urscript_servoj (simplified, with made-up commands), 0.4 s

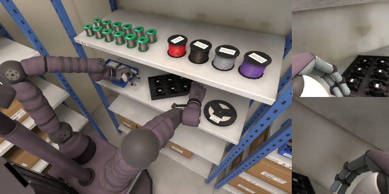R joints 1 3 -13 132 -39 -36 14, 622 -308 1030, 65 21 -73, 73 8 68, 16, tips 15 26 140, 24 57 141, 6 57 140, -9 32 70, -22 32 63. L joints 1 4 19 122 47 3 -39, 544 35 1020, 21 -53 -82, -94 12 -31, 16, tips 15 -27 140, 24 -58 141, 6 -57 140, -9 -32 70, -22 -32 63. Torso joints 439. Camera 13 -450 1726, 50 40 -77, 52 -85 -10
right: servoj([0.0093, 0.0443, -0.2339, 2.2954, -0.6800, -0.6290, 0.2405])
right: rq_move(218)
right: set_thumb([0.015, 0.026, 0.140])
right: set_index([0.024, 0.057, 0.141])
right: set_middle([0.006, 0.057, 0.140])
right: set_ring([-0.009, 0.032, 0.070])
right: set_little([-0.022, 0.032, 0.063])
left: servoj([0.0094, 0.0649, 0.3386, 2.1282, 0.8238, 0.0566, -0.6819])
left: rq_move(220)
left: set_thumb([0.015, -0.027, 0.140])
left: set_index([0.024, -0.058, 0.141])
left: set_middle([0.006, -0.057, 0.140])
left: set_ring([-0.009, -0.032, 0.070])
left: set_little([-0.022, -0.032, 0.063])
set_torso([0.439])

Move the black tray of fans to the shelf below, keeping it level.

right: servoj([0.1126, 0.1640, -0.2927, 2.1952, -1.1839, -0.8254, 0.3354])
right: set_thumb([0.015, 0.025, 0.140])
right: set_index([0.023, 0.057, 0.141])
right: set_middle([0.006, 0.057, 0.141])
right: set_ring([-0.009, 0.032, 0.069])
left: servoj([-0.4746, 0.1253, -0.0769, 2.1221, 0.7134, -0.0393, -0.7029])
left: set_thumb([0.015, -0.026, 0.140])
left: set_index([0.024, -0.057, 0.141])
left: set_middle([0.006, -0.058, 0.141])
left: set_ring([-0.009, -0.032, 0.071])
left: set_little([-0.022, -0.031, 0.062])
